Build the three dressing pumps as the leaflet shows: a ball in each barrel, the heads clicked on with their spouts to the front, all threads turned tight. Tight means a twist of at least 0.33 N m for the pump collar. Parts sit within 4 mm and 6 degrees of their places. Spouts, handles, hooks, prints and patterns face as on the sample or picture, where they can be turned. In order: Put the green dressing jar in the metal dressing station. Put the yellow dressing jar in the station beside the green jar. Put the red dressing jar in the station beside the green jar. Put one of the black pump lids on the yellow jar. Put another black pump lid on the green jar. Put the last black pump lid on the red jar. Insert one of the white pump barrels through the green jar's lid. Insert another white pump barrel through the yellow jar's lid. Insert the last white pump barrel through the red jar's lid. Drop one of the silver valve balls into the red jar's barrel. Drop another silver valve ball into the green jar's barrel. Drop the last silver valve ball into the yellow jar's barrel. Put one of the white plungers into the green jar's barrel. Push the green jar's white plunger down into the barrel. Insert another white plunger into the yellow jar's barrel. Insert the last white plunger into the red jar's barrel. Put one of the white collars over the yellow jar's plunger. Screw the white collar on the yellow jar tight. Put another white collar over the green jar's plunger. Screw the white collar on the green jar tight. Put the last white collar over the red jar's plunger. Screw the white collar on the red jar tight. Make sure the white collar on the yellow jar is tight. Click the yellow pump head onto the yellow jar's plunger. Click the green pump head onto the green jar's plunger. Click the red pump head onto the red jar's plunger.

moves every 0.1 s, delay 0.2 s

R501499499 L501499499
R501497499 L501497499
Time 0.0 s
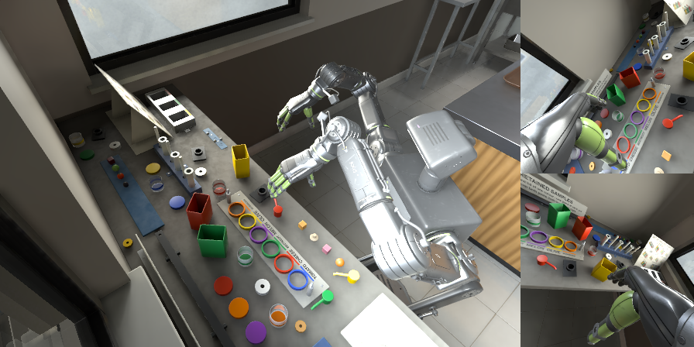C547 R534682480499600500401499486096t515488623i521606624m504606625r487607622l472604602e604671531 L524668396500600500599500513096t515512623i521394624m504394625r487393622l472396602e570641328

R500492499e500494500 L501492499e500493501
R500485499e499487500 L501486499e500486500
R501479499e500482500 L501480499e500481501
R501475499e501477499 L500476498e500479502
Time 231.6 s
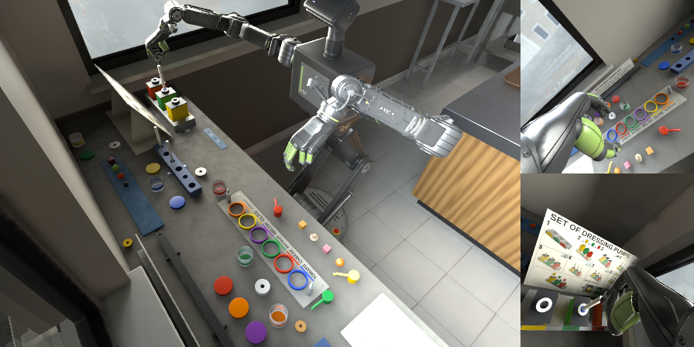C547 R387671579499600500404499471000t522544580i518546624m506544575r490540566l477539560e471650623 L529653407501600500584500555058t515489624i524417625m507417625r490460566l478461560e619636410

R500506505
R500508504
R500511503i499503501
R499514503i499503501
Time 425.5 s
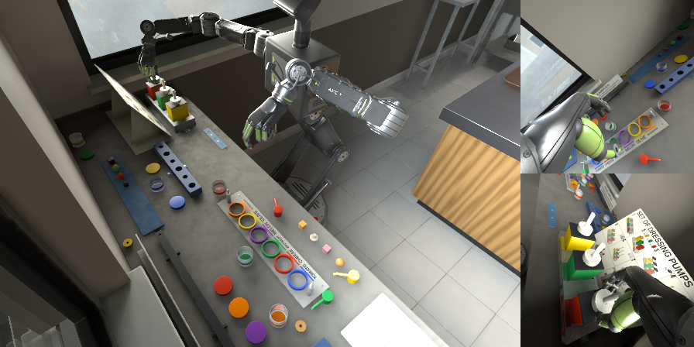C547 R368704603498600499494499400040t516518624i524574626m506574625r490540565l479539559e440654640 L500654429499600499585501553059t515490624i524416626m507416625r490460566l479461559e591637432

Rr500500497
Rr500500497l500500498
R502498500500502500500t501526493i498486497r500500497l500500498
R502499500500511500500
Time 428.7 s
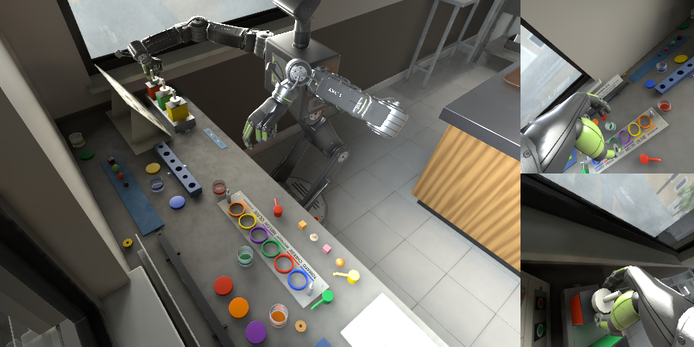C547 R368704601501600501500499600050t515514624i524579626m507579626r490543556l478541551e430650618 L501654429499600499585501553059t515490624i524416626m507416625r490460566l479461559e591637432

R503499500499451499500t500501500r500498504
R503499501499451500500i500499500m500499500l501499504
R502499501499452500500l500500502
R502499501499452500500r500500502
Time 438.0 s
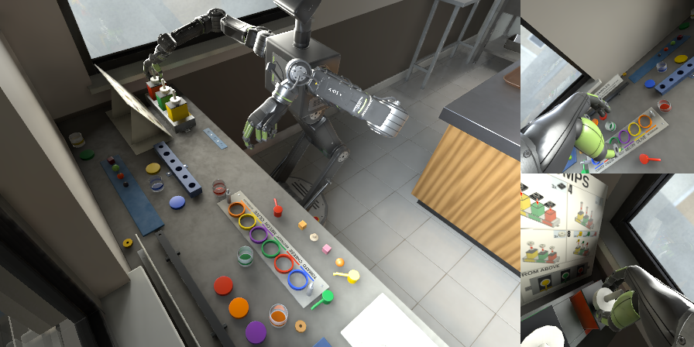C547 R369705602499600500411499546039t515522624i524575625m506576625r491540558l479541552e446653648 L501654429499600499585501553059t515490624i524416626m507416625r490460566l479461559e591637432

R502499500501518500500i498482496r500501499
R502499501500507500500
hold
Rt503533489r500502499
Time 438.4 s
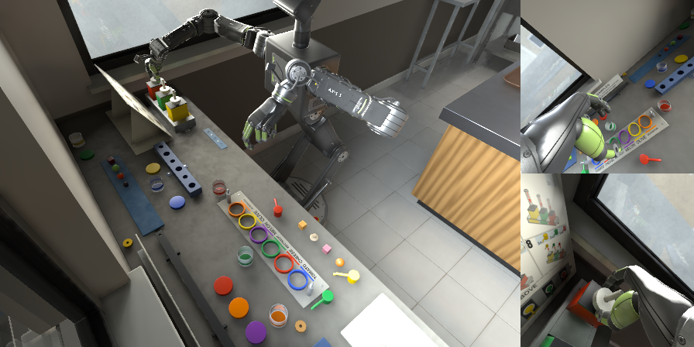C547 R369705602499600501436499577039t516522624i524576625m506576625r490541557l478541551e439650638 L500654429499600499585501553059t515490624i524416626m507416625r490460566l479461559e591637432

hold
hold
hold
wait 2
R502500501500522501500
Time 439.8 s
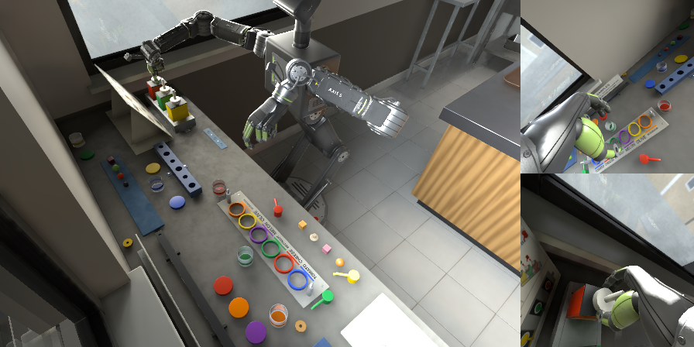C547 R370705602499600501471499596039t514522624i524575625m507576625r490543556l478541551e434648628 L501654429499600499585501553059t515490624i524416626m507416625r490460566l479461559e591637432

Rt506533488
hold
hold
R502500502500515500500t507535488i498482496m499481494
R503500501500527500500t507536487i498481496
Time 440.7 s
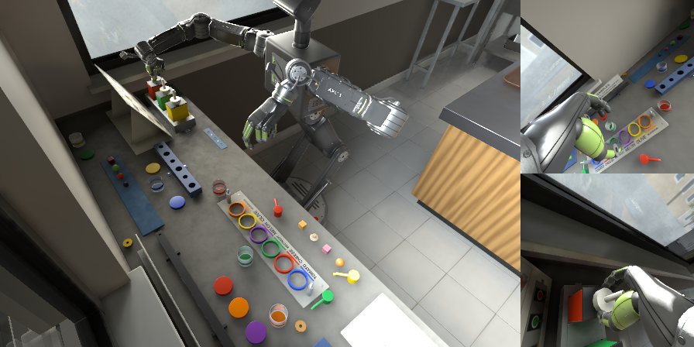C547 R370705602500600501496499600038t511522624i525574625m507576625r490543556l478541551e431649622 L500654429499600499585501553059t515490624i524416626m507416625r490460566l479461559e591637432

Rt512533489i496484496m498482494
hold
Rt512532489
hold
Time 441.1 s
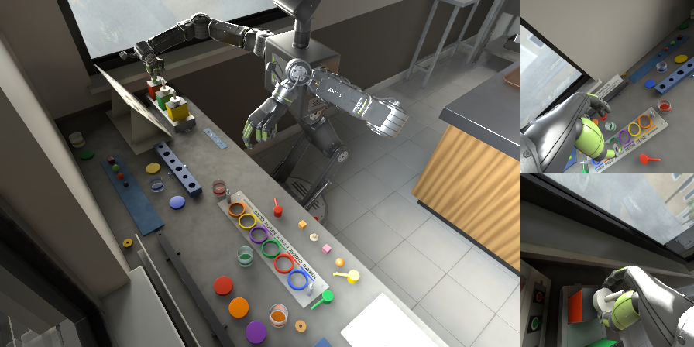C547 R370705602500600501496499600038t512522624i525574625m507576625r490543556l478541551e431649622 L500654429499600499585501553059t515490624i524416626m507416625r490460566l479461559e591637432

hold
R502500501500506500500t513533489
R502500501500510500500
R503500501500508500500
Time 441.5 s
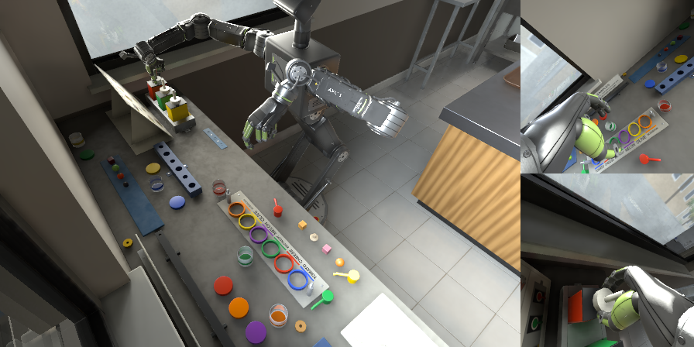C547 R370705602500600501496499600038t512521624i525574625m506576625r490543556l478541551e431649622 L500654429499600499585501553059t515490624i524416626m507416625r490460566l479461559e591637432

hold
hold
Rt515533489m499483495
hold
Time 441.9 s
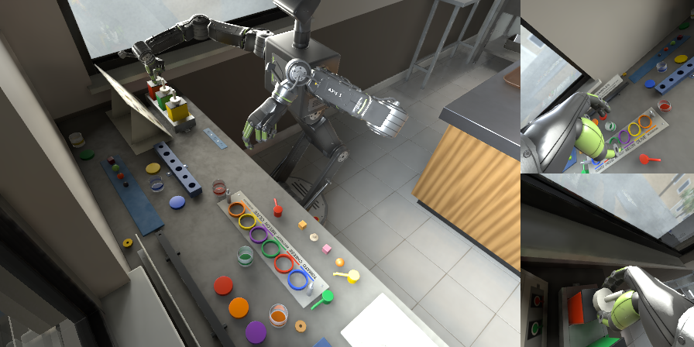C547 R370705602499600501504499600038t512522624i525574625m506576625r490543556l478541551e431649620 L500654429499600499585501553059t515490624i524416626m507416625r490460566l479461559e591637432

hold
hold
hold
R500500502500496499500
R499500502500490499500t512525493i497488497m499487496
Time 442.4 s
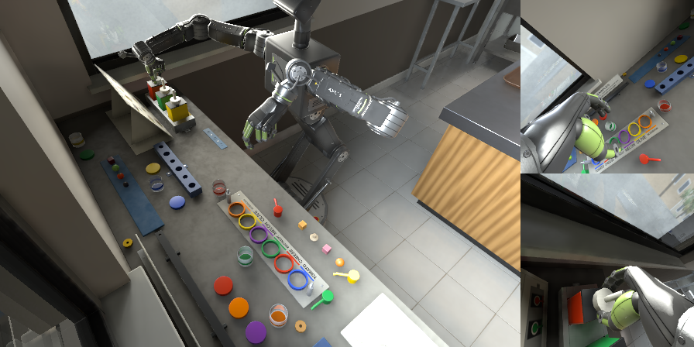C547 R370705602499600501504499600038t513521624i525574625m506576625r490543556l478541551e431649620 L500654429499600499585501553059t515490624i524416626m507416625r490460566l479461559e591637432

R499499502501493500500t504509498i499496499m500496499
Rt497499500i500501500m500502500
Rt497498500i501503500m500504500
Rt498497500i500505500m500505500
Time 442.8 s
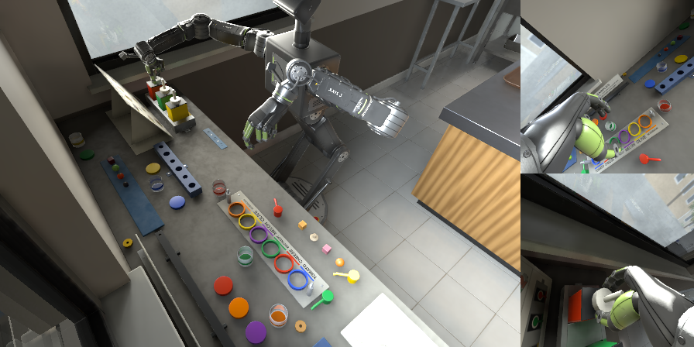C547 R369705602500600502493498600040t515520624i524575625m506575625r490543556l478541551e431649622 L501654429499600499585501553059t515490624i524416626m507416625r490460566l479461559e591637432

R501498501500500500500t500489500i500511500m500510500r500498504l500499502
Rt501489500i499507500m501506500l500498505
Ri499503500m501502500r500498507l500499504
Rt501499500r500500504
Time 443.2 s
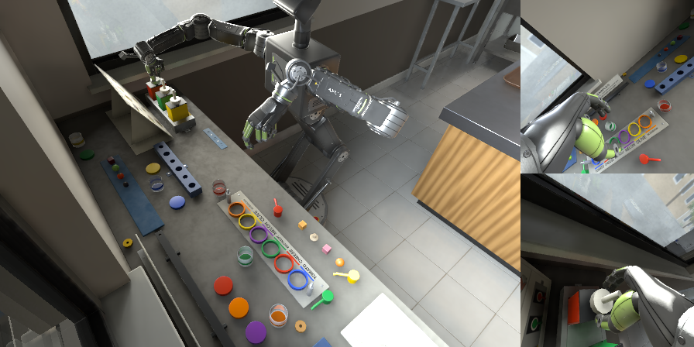C547 R369705602500600502494498600057t513512624i525583625m506584625r490542558l478541552e431649622 L500654429499600499585501553059t515490624i524416626m507416625r490460566l479461559e591637432

Rt501502500m500499500r500500502l500500502
Rr500500502
R501498500
R501490500r500500502l501500502
R501480500r500500502
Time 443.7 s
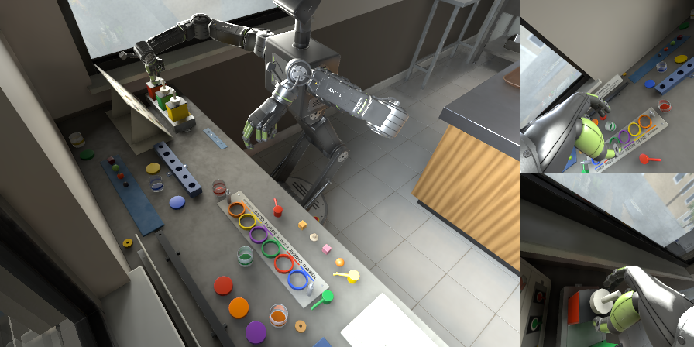C547 R369705602500600502494498600060t515509624i524584625m507584625r490541563l478540557e431649622 L500654429499600499585501553059t515490624i524416626m507416625r490460566l479461559e591637432

R501467500e502485498
R502459498l500500501e503482497
R502460488500496500500l500499501e503478492
R503468475500491500500e501479486
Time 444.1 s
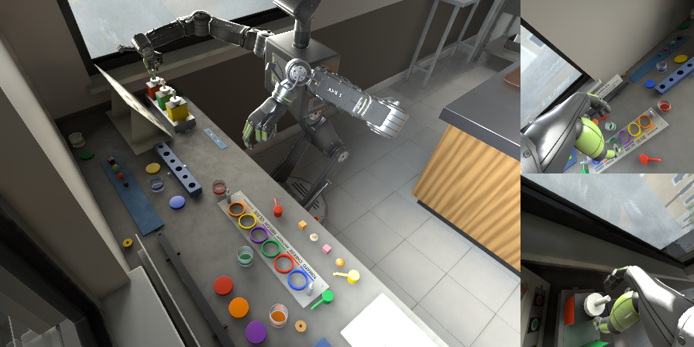C547 R369695602500600502494498600060t515509624i524584625m506584625r490541566l479540559e432646622 L500654429499600499585501553059t515490624i524416626m507416625r490460566l479461559e591637432

R504481462499487500500e498486482
R505493455499485499500e496493479
R505498452500484499500e496496477
R508500453500483500500e497497480
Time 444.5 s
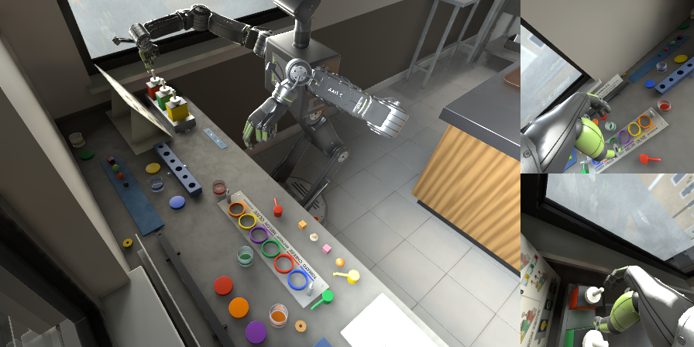C547 R370684589500600501479499598060t515509624i524584625m506584625r490541566l478539560e432638617 L501654429499600499585501553059t515490624i524416626m507416625r490460566l479461559e591637432

R519500459499482500500e500495492
R531499467499481499500e504488502
R540498475499482499500e506488509
R544499481499483500500e505493512
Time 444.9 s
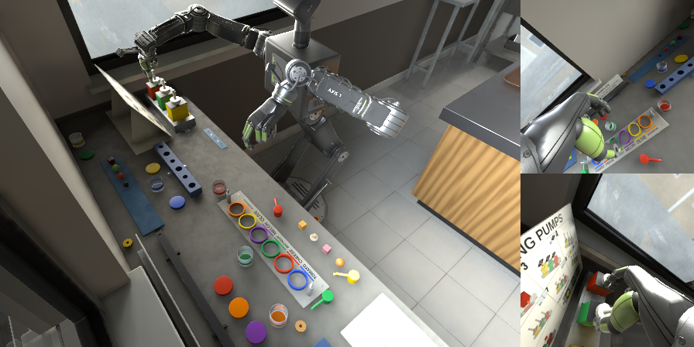C547 R376684569501600501454500589060t515509624i524584625m506584625r490541566l479539560e431636610 L500654429499600499585501553059t515490624i524416626m507416625r490460566l479461559e591637432

R544500484499484499500e506491511
R540501486499485499500e507487507
R530506490499489499500e504493504
R519508494499493499500
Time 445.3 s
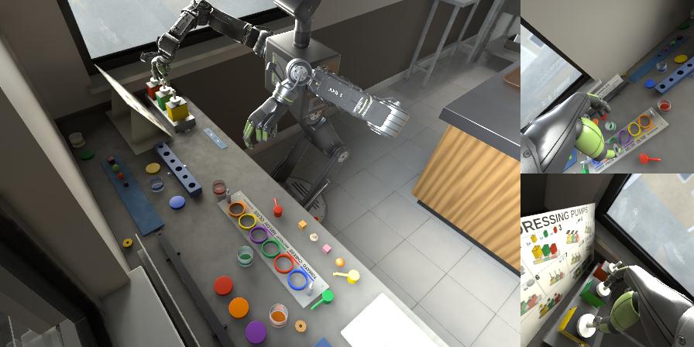C547 R395684560501600500433500574060t515509624i524584625m506584625r490541566l479539560e434631614 L501654429499600499585501553059t515490624i524416626m507416625r490460566l479461559e591637432

R509505498
hold
hold
hold
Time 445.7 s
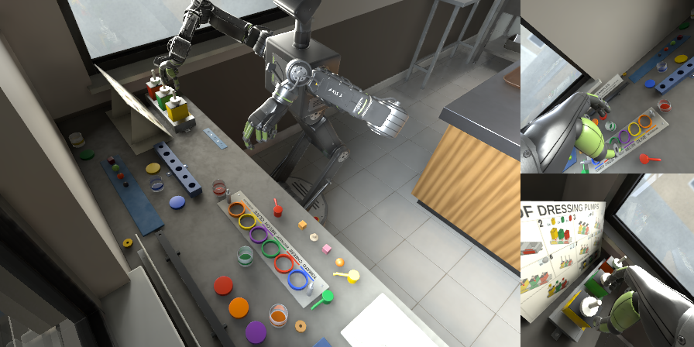C547 R402686558501600499426501567060t515509624i524584625m506584625r490541566l479539560e435629615 L501654429499600499585501553059t515490624i524416626m507416625r490460566l479461559e591637432

R501499501
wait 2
R500500502
hold
R500499501
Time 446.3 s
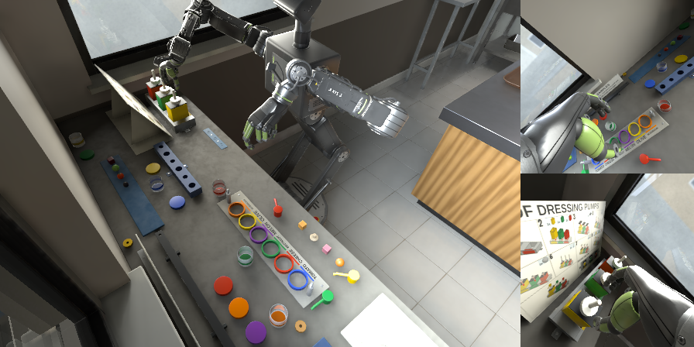C547 R402686558501600499426501567060t515509624i524584625m506584625r490541566l479539560e435629615 L501654429499600499585501553059t515490624i524416626m507416625r490460566l479461559e591637432

hold
hold
R502507502
R502516502
R503522502500499501500
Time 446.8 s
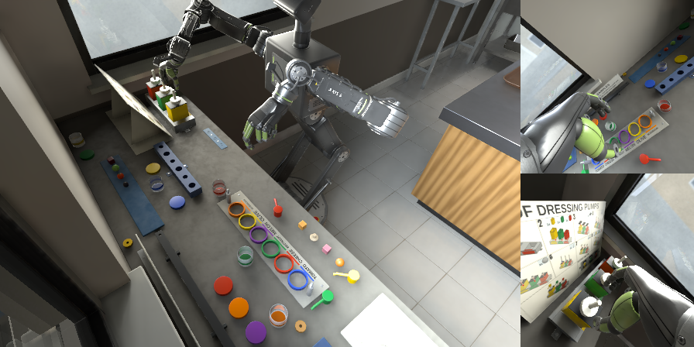C547 R402687558501600499426501567060t515509624i524584625m506584625r490541566l479539560e435630615 L501654429499600499585501553059t515490624i524416626m507416625r490460566l479461559e591637432

R503523503
R502523503
R501521502
R501518501e497506497
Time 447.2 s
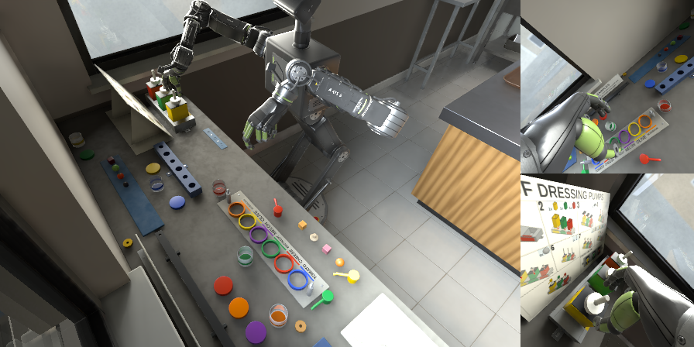C547 R402697558500600499426501567060t515509624i524584625m506584625r490541566l479539560e433633616 L501654429499600499585501553059t515490624i524416626m507416625r490460566l479461559e591637432

R501515501499500500500e498504496
R501508501
R501503501
hold
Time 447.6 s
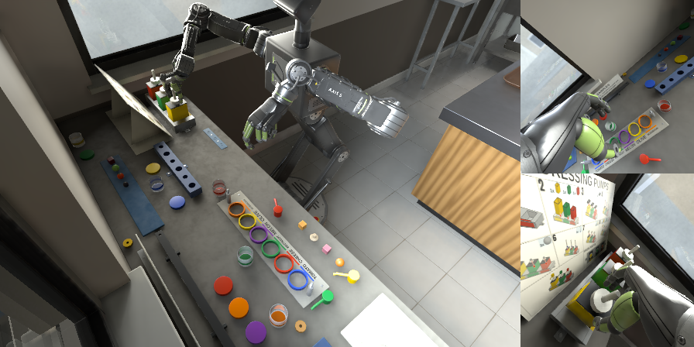C547 R402704558500600499426501567060t515509624i524584625m506584625r490541566l479539560e432636615 L501654429499600499585501553059t515490624i524416626m507416625r490460566l479461559e591637432

hold
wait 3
Rt500512500i500488500m500488500
R500500500501500501500
Rt500511500i500488500m500488500
